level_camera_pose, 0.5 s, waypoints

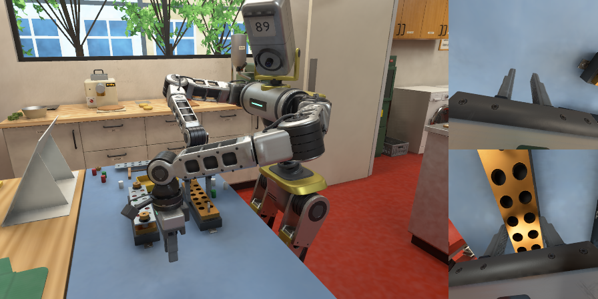R -92 462 910, 1 100 -2, -93 0 -36, 58. L -129 440 585, 0 100 0, -40 0 92, 30. Base. Camera 513, 0 31 95, 100 1 0
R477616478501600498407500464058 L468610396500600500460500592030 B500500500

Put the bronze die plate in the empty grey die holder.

R477616478501600498407500464047
